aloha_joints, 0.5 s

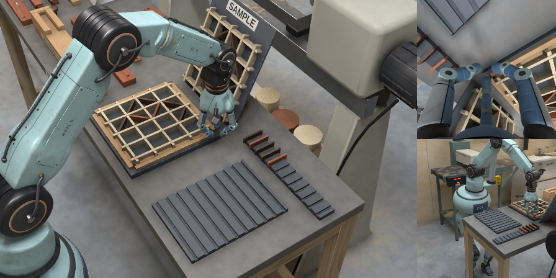R joints -10 31 89 -3 51 -103, 522 89 70, 0 -1 -100, -41 91 -1, 22, tips 0 -19 146, 16 9 147, -16 10 147. Torso joints 244. Base. Camera -65 -781 1092, 38 59 -71, 84 -55 -1
[-0.171, 0.537, 1.557, -0.051, 0.886, -1.791, 0.15, 0.000, -0.019, 0.146, 0.016, 0.009, 0.147, -0.016, 0.010, 0.147, 0.244, 0.000, 0.000, 0.000]

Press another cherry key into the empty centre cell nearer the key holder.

[0.016, 0.661, 1.316, -0.004, 1.003, -1.721, 0.15, 0.000, -0.019, 0.146, 0.017, 0.009, 0.146, -0.016, 0.010, 0.147, 0.244, 0.000, 0.000, 0.000]
